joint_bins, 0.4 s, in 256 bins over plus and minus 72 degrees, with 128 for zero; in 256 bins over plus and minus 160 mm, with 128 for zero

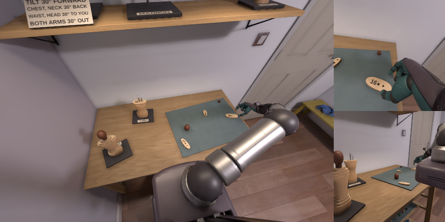R joints 71 76 13 45 38 59 -63, 461 -513 67, 13 44 -89, 96 -28 0, 30, tips 15 16 124, 15 78 125, 6 43 74, -10 40 66, -21 39 60. Torso joints 686. Base. Camera 15 135 806, 61 -13 -79, -21 -98 0

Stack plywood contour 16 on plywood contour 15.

128 129 130 135 129 121 123 80 128 128 128 128 128 128 128 128 128 128 128 128 128 128 128 128 128 128 128
